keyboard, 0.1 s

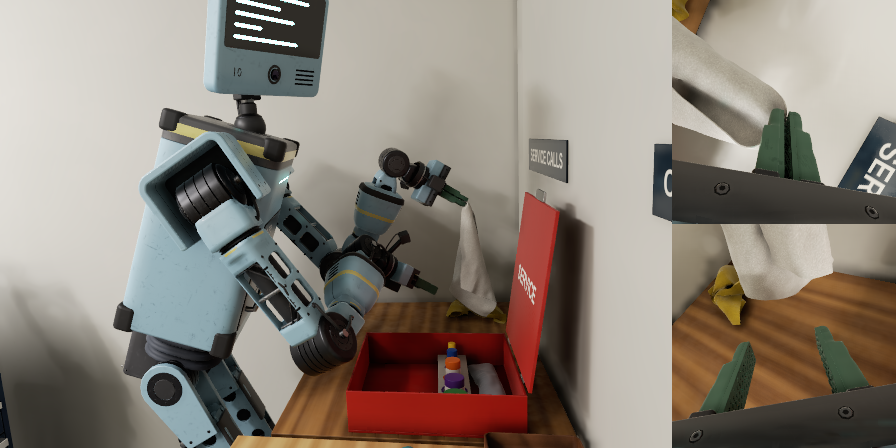R 199 373 1275, 75 53 39, 45 2 -89, 54. L 316 173 1354, 84 53 13, 51 -84 15, 2. Base. Camera 1285, -1 16 99, 100 6 0

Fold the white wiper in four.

R> d2 s1 L> d2 w1 q3
